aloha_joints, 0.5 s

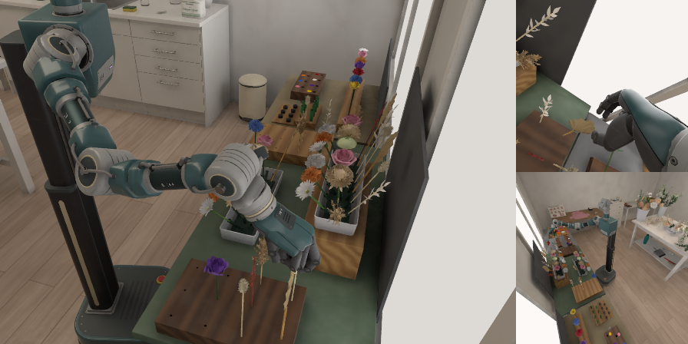R joints 50 48 -2 57 40 -77 -8, 623 -567 329, 0 3 -100, 96 -26 -1, 33, tips 15 23 124, 24 71 125, 6 71 125, -10 40 66, -22 39 60. Torso joints 887. Base. Camera 560 -1067 893, 0 81 -59, 100 2 3
[0.874, 0.837, -0.031, 0.996, 0.697, -1.349, -0.148, 0.34, 0.015, 0.023, 0.124, 0.024, 0.071, 0.125, 0.006, 0.071, 0.125, -0.010, 0.040, 0.066, -0.022, 0.039, 0.060, 0.887, 0.000, 0.000, 0.000]

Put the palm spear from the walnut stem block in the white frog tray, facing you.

[0.854, 0.824, -0.030, 0.981, 0.693, -1.316, -0.151, 0.34, 0.015, 0.023, 0.124, 0.024, 0.071, 0.125, 0.006, 0.071, 0.125, -0.010, 0.040, 0.066, -0.021, 0.039, 0.059, 0.886, 0.000, 0.000, 0.000]
